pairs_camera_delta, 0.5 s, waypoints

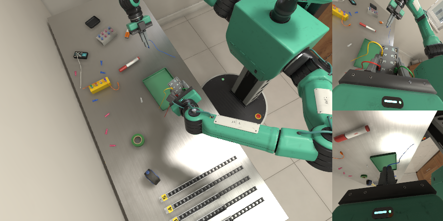R -95 -333 1043, 33 76 57, 84 -50 18, 2. L 50 -93 862, -23 -62 75, 76 -60 -26, 50. Base. Camera 988, -4 -37 -93

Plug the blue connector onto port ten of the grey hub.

R: position x=+15 y=-11 z=-95 rotation rx=-12.9 ry=-22.9 rz=-23.1 grip=-2 | L: position x=+0 y=+0 z=+0 grip=-10 | base forward=+0 left=+0 turn_left=+0.0
